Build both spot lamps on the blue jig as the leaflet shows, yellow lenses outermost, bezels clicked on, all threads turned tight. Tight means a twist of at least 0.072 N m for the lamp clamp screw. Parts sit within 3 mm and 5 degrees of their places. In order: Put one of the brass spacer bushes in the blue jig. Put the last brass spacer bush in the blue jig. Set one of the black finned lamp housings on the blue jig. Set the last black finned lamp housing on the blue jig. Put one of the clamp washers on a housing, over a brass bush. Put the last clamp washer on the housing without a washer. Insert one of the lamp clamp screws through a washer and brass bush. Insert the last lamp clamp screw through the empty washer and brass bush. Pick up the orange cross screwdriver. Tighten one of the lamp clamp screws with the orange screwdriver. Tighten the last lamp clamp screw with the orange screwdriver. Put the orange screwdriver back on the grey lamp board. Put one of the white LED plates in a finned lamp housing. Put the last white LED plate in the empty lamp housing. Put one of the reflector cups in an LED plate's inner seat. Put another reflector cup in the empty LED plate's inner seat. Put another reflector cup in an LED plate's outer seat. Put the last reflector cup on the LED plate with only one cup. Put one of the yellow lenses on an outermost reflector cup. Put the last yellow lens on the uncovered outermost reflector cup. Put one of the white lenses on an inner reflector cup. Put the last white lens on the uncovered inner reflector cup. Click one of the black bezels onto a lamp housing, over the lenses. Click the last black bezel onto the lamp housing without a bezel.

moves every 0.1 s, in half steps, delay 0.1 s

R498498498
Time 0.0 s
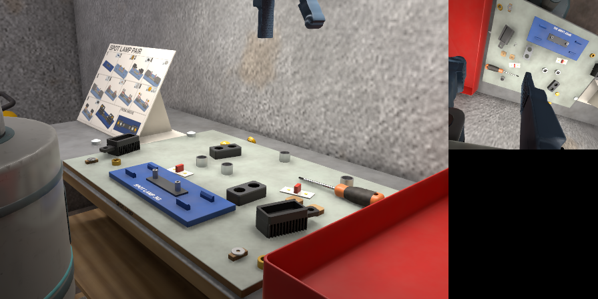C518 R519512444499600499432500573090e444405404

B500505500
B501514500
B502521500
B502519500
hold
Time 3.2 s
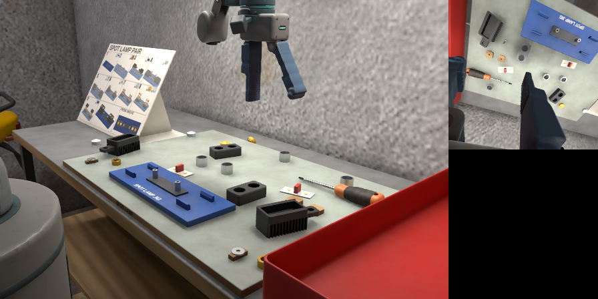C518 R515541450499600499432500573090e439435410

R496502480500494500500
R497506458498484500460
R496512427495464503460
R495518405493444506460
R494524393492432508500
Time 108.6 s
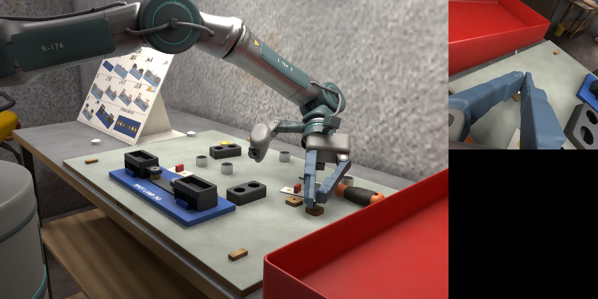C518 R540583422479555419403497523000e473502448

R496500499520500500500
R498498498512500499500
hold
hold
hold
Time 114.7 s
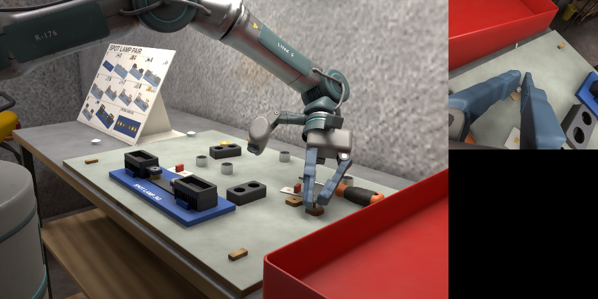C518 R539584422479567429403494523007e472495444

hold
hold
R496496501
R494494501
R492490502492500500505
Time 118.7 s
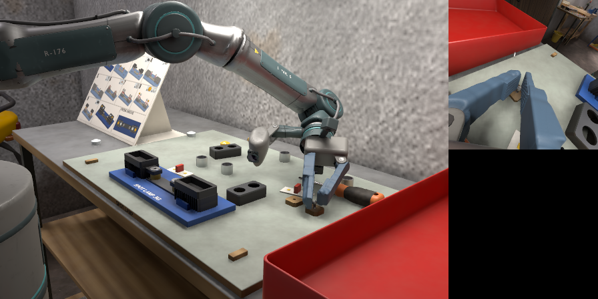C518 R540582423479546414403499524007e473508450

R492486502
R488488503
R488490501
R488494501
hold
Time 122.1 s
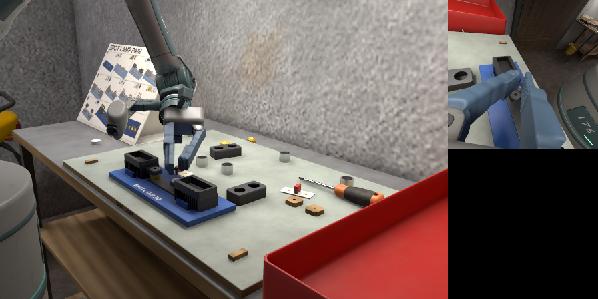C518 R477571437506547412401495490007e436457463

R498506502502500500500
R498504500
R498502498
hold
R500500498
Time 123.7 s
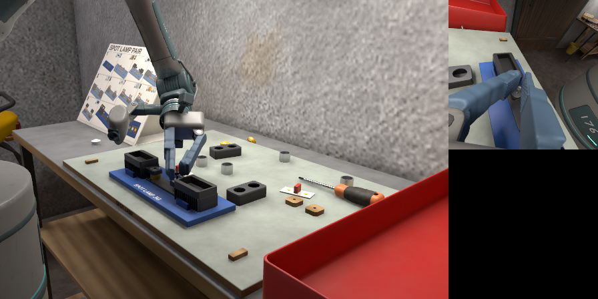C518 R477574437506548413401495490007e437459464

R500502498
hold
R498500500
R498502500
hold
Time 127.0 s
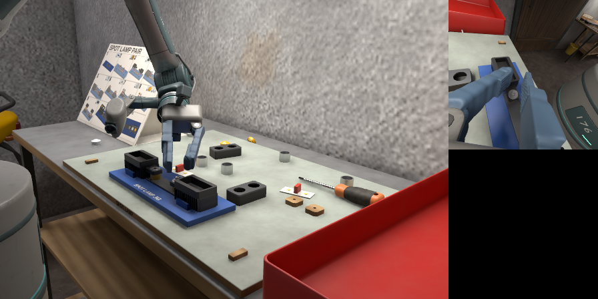C518 R476570437506548413401495490021e435456463

R521474485502498498500
R547472465503490497500
R574476448505482495500
R589484441507478494500
R593494440507474494500
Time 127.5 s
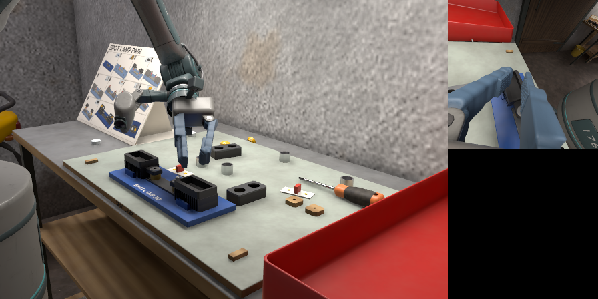C518 R486565430513550414401497483021e436452456

R593500440507472496500
R594504442505470497500
R592510442506470499500
R592516442504470499500
R590520443502470502500
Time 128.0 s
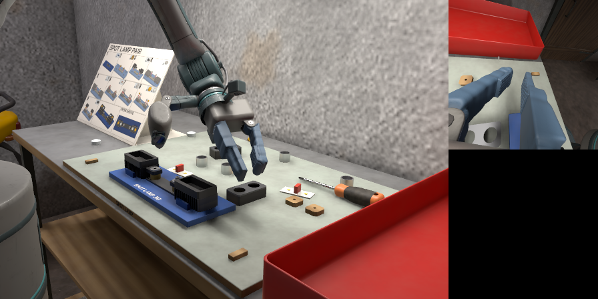C518 R512566414534555424408501460021e441451443

R588526443502472502500
R582536447503474503500
R575544452501478504500
R554546465500486502500
R532544480500492500500
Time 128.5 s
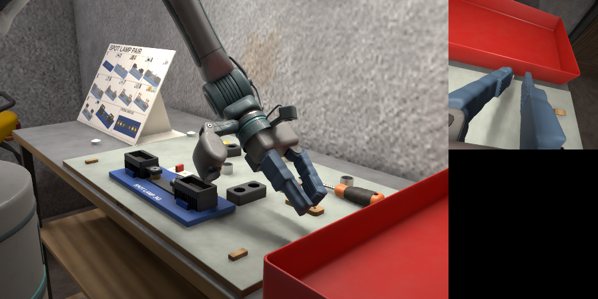C518 R535576398549558435420499439021e453458431

R512530491
R502518498
hold
R498500500
hold
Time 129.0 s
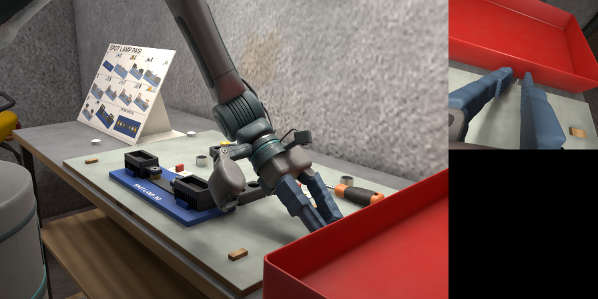C518 R540583396551558437423499437021e458464429

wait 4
R496496501
hold
hold
hold
R500498498
R503498495
R505498493
R504498491
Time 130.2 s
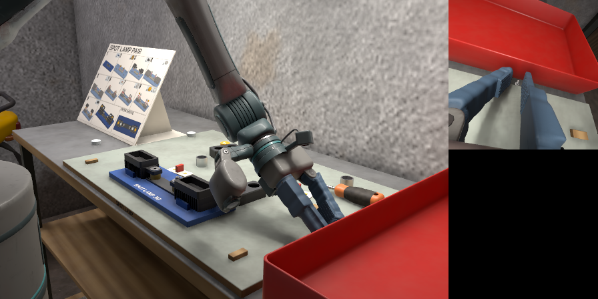C518 R540583395551558437423499437021e458464429

R504496491
R505496493
R506496490
R506498490
R506498490
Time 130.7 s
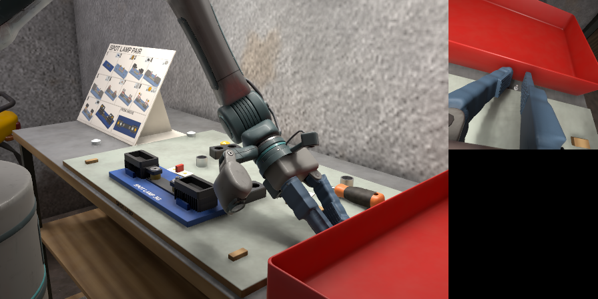C518 R542583393551559437423499437021e459464427

R506498490
R504496491
R504496491
R504498491
hold
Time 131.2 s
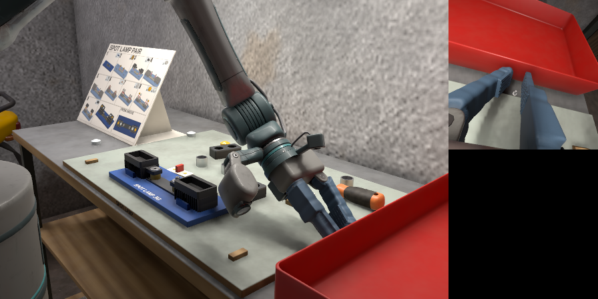C518 R544584391551558437423499437021e460465426

R500496498
hold
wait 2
R498500500500498498495
R497504503
R495506503
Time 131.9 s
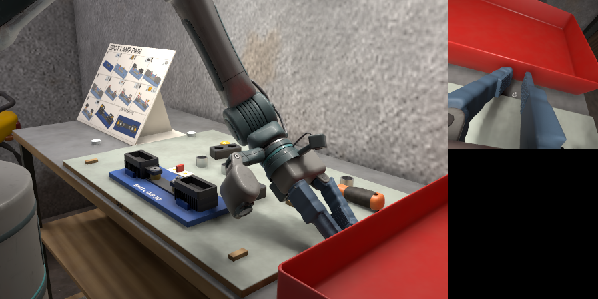C518 R545584390551558437423499436021e460465425

R495508505
R497508503
R498508502500502500500
R498506502
R498504502
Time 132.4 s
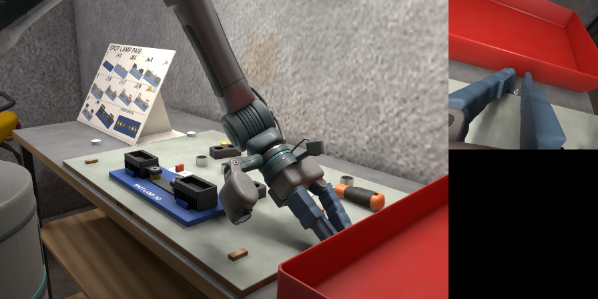C518 R544587391551558437423499437016e461467426

R498504500
R498502500
R498500500
hold
R498498500
hold
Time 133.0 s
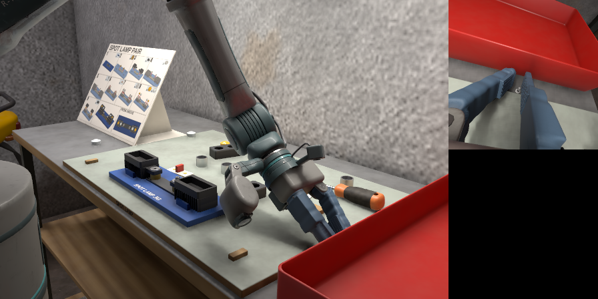C518 R544588392551558437423499437016e462469427

R498498500
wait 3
R498498500500498502496
hold
hold
R498496500
R498496500500500498488
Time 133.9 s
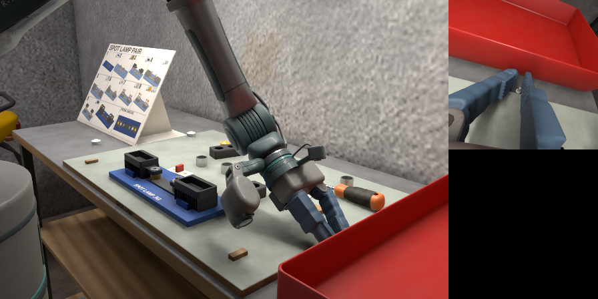C518 R545589392551559437423498436012e462469426

hold
hold
hold
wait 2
R498494500
R498490500
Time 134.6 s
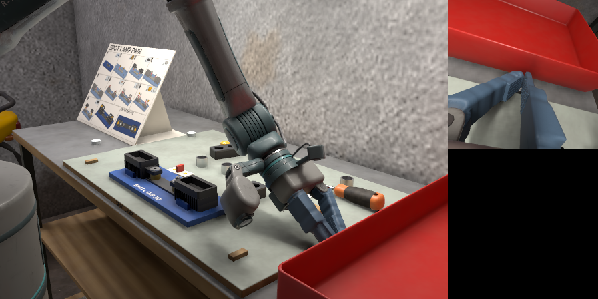C518 R545588392551558437423499436002e462469427

R498486498
R496482499
R496476501
R497474503
R495478503
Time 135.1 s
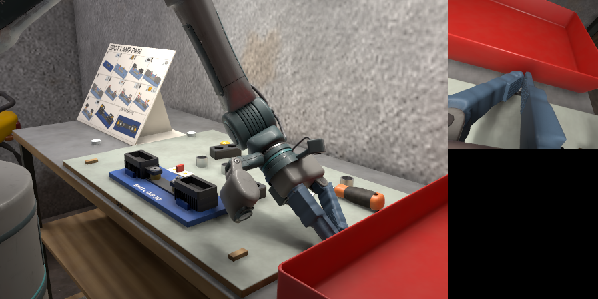C518 R545585392551558437423499436002e461466426

R493480506
R492484508
R490488508
hold
R496496501
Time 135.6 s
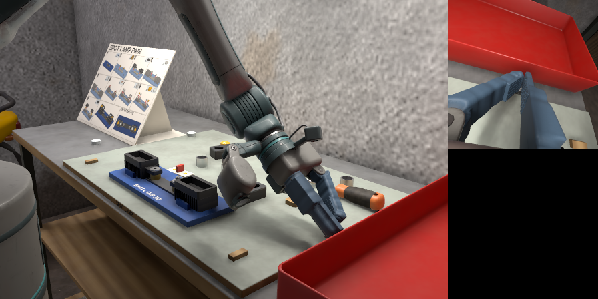C518 R543581394551558437423499436002e458463427

hold
hold
R492490502505508497500
R486484503513518493500
R482484502524534488500
R480490502535550482500
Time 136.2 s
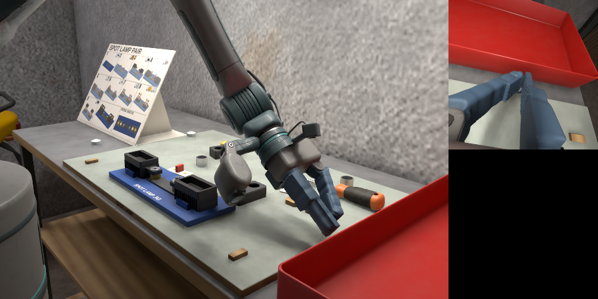C518 R542579394549560436419504441002e457462427

R478494503540558477500
R479496505540560477500
R480496504538560477500
R480496504536562476500
R480498504534564476500
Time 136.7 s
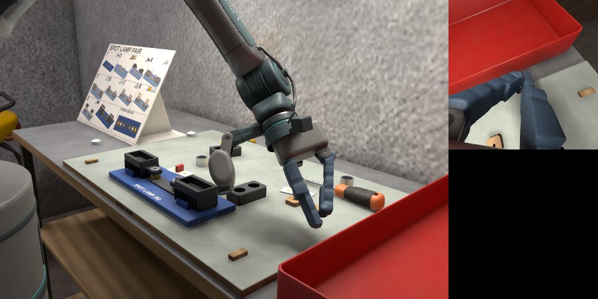C518 R536578395527575440407536503002e455459425

R482498504532564476500
R482498504530564477500
R482498504530564477500
R482498504528564477500
R483498506526566478500
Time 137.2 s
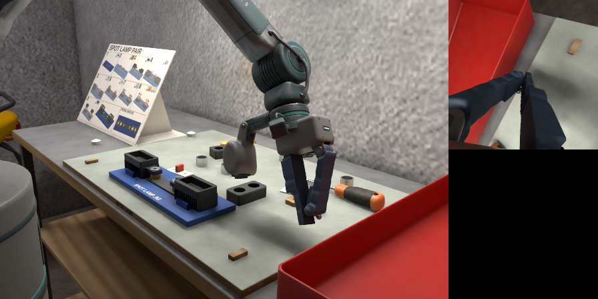C518 R532579396513586450434545560002e454458422

R483498508526568478500
R483498506524568478500
R485498505524568480500
R485500505522568481500
R485498505523568483500
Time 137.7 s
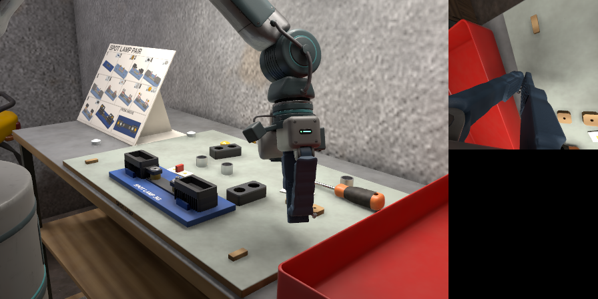C518 R529579398504594466496534594002e453456418

R485498505521568483500
R485498505521570483500
R485498507521570485500
R487498505519570485500
R487500505520570487500
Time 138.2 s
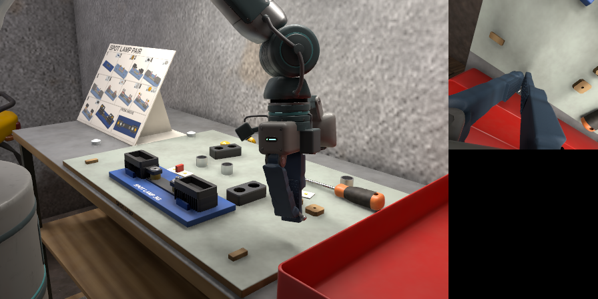C518 R525579399503599484560511579002e450454413

R487500505520570487500
R487498505520572487500
R487498507520572489500
R487498505518570490500
R489498505519570492500
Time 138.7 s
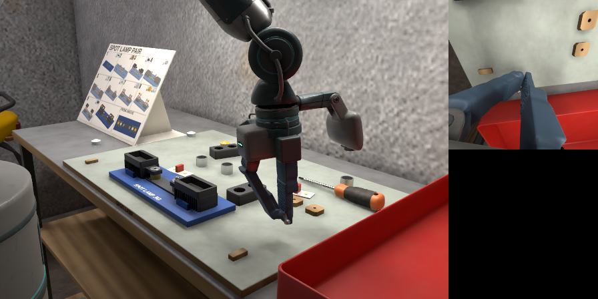C518 R522580401508600498597492522002e447451409

R487500505521572491500
R487502505521572491500
R488500503521572493500
R489500505521570493500
R487502505521570495500
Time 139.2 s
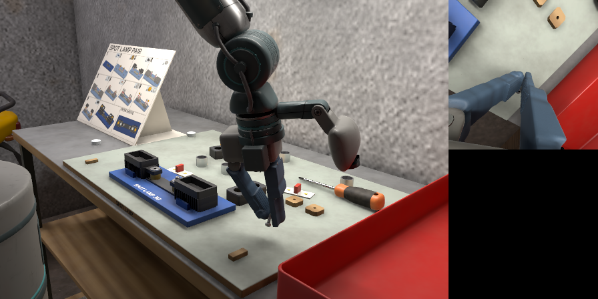C518 R520581402519598508588487453002e443448407

R484502504521570495500
R486504501520566496500
R486508503516556496500
R488510503512540497500
R490510502508520498500
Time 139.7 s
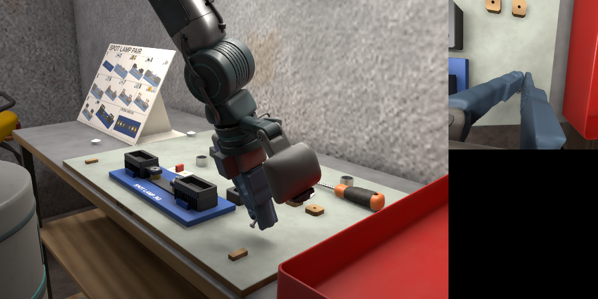C518 R516583403530595510538498408002e440446406

R494512501
R496512501500500500500
R498510500
R498506500
R498502500
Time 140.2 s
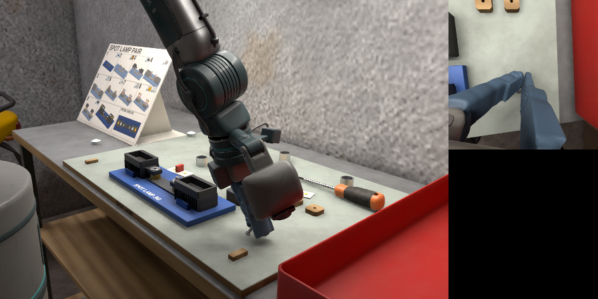C518 R516586403530595511533500406002e441447406

R498502500
hold
hold
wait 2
R496498501500500500512
hold
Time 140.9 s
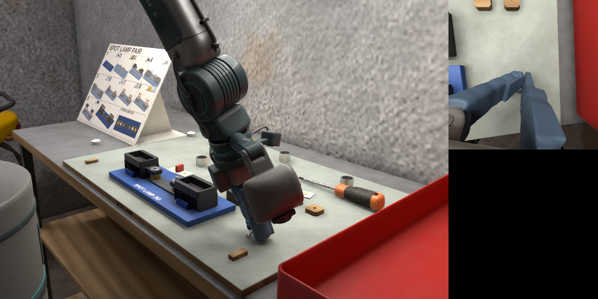C518 R516587403531595511533500406002e442447405

hold
hold
hold
hold
hold
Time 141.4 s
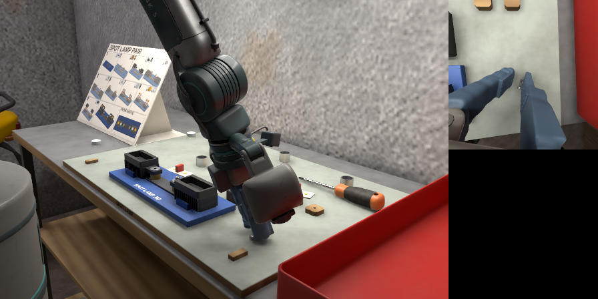C518 R516587404530595511533500406018e442447406

hold
R498496498
R499494496
R499490496
R498486498
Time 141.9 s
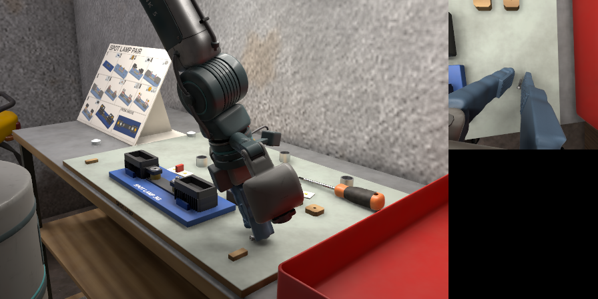C518 R516587403530595511533500406018e442447405

R498482498
R498478500
R497472505
R492470512505498503500
R484476536523488513500
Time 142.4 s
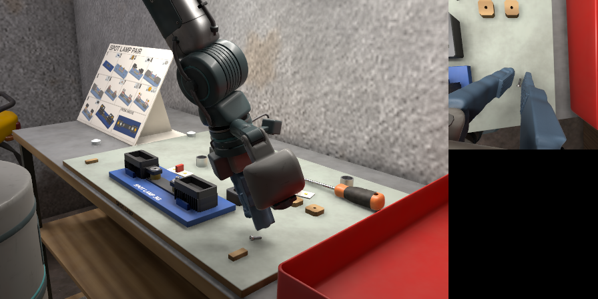C518 R515581404530595512534501406018e438444406

R476484559543480519495
R478490558556478512500
R483492545561480497500
R490492529557488479500
R496490517548498467500
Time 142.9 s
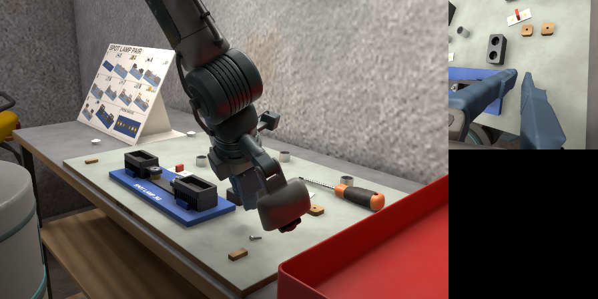C518 R511578417521579558549543424013e443450396

R497492507536506459500
R502494498527514455500
R502494491519518455500
R503494487508522453500
R504496481497528451500
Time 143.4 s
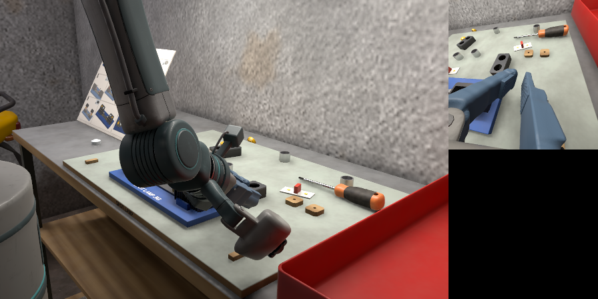C518 R512577417551551569557539428013e446455387

R506498474489532453500
R507500466480534455500
R507502459472536457500
R505506460472532467500
R506508462477526479500
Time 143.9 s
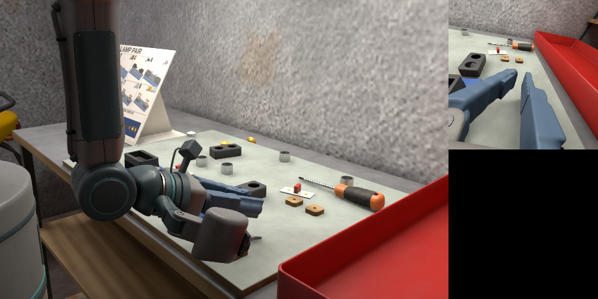C518 R514578408586532541542503409013e451461384

R502506473487516489500
R501506485495506495500
R499502494
hold
hold
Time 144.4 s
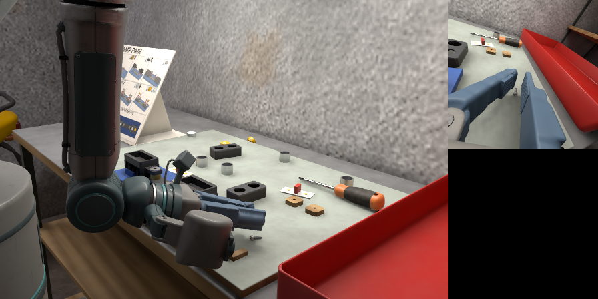C518 R515580403591528529533492406013e455467384

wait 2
R500506500500492500500
R500516500500486500500
R500520498
R498516500
R496512501
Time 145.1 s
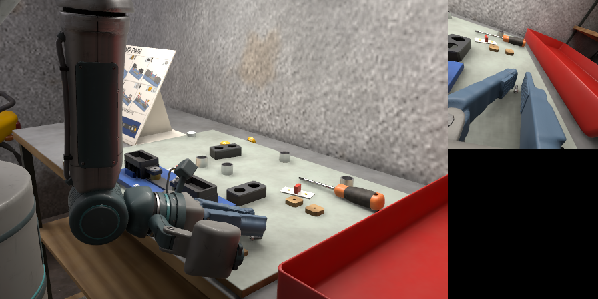C518 R515583403589528535539493408013e456470381

R496506501
R498502500
R498500500
hold
hold
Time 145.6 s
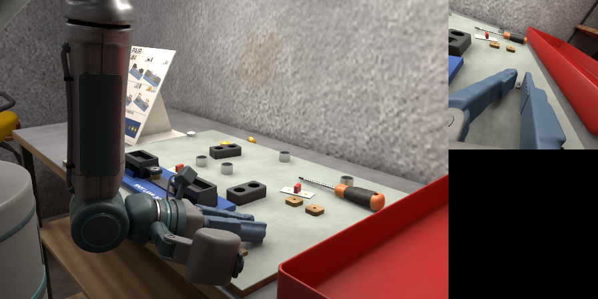C518 R515585403589528535538493408013e458472380

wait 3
R498500498500498498500
hold
hold
R496502501500500500500
hold
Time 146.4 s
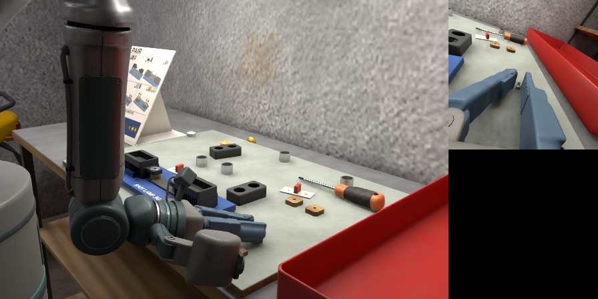C518 R515585403589527536539493408013e458473380

hold
hold
R496500499
R496500499498500502497
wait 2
R498498500
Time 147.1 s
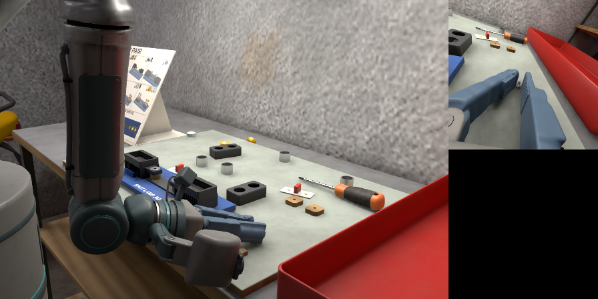C518 R515585403589528536539493408010e457472380

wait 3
R498498500500500500503
R498498500500500500503
R498498500500500500503
R498500500500500500495
hold
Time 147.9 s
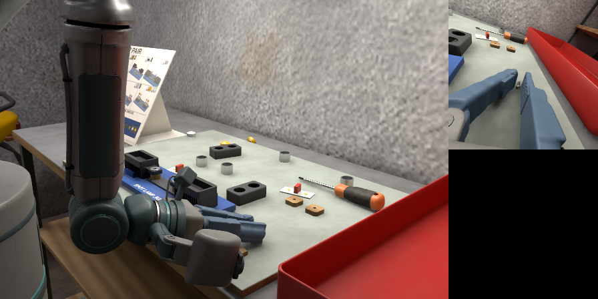C518 R515585403589528536539493408012e457472380

hold
hold
R498498500498500500497
hold
hold
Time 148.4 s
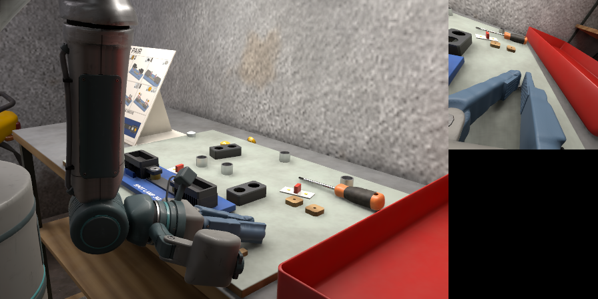C518 R515585403589528536539492408006e457472380

R496494499
R496490499
R498482500
R498480500500500500507
R496482501
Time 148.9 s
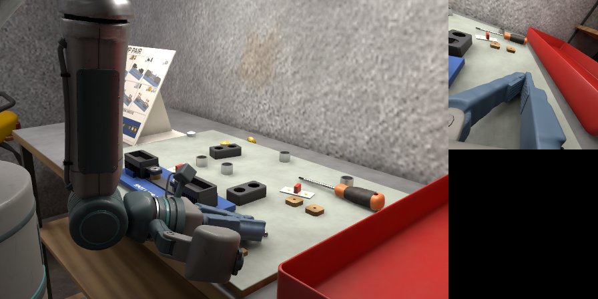C518 R515584403589529536539492408000e456470380

hold
R498494500
hold
hold
hold
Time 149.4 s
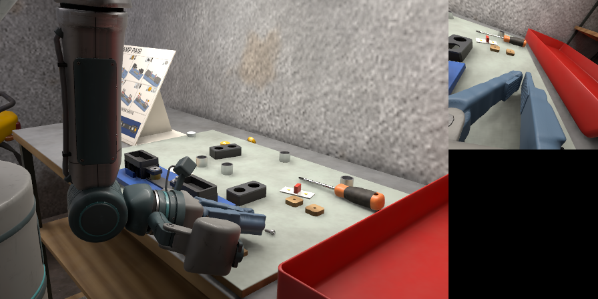C518 R515582403589529536539492408004e455468381

R498498500500500500512
hold
hold
hold
hold
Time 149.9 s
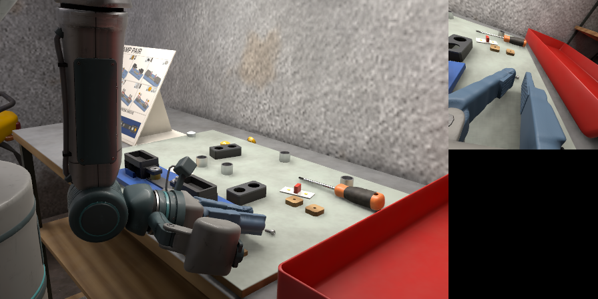C518 R515582403589529536539492408016e455468381

R498494500502500498500
R500492500
R500488500
R498486500
hold
